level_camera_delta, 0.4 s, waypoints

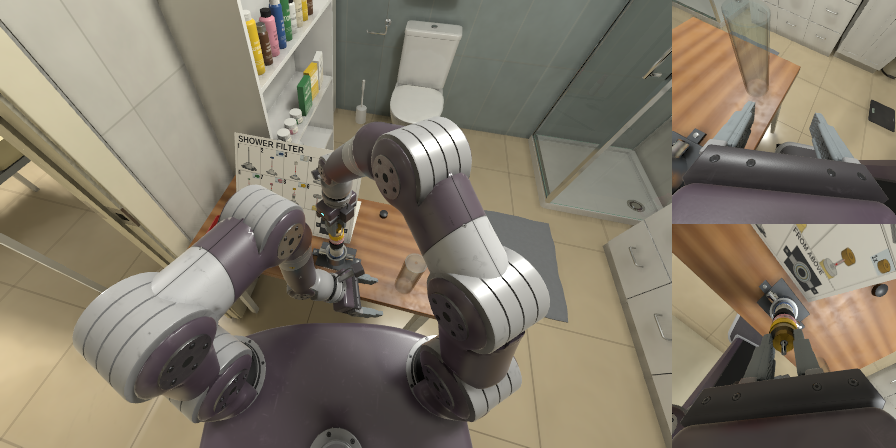R 2 627 413, 0 100 0, 71 0 70, 29. L 100 708 242, 79 62 5, 6 1 -100, 78. Base. Head 0 56. Camera 817, 0 83 56, 100 0 0

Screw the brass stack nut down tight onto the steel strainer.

R500500500500500500512 E500500
